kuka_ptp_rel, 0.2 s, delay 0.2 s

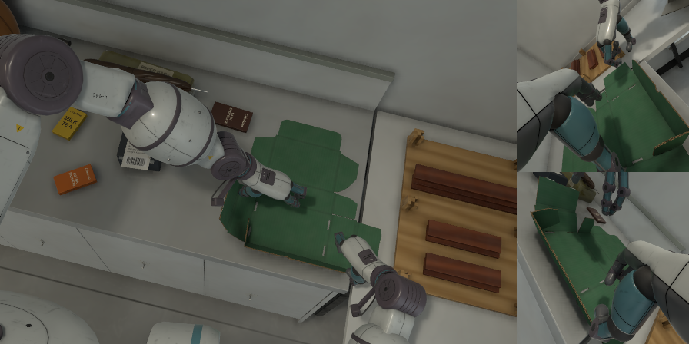R joints -17 30 41 116 68 -73 -42, 386 -555 101, 13 1 -99, 90 41 12, 23, tips 24 28 133, 25 89 135, 8 54 93. L joints 121 -12 -138 95 -39 -1 143, 518 -334 178, 16 -6 -98, 8 100 -5, 119, tips 22 14 152, 30 -130 153, 6 -130 154. Torso joints 560. Base. Camera 31 -229 1342, 43 -5 -90, 7 -99 9

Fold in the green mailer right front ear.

R: PTP_REL {A1 -0.10, A2 -0.05, A3 -0.13, A4 -0.09, A5 -0.15, A6 0.00, A7 -0.03}
R: GRIP(23.3)
L: PTP_REL {A1 -1.17, A2 0.74, A3 0.78, A4 -0.25, A5 2.91, A6 -0.66, A7 -4.28}
L: GRIP(118.9)
SET_torso({t1 1.1})
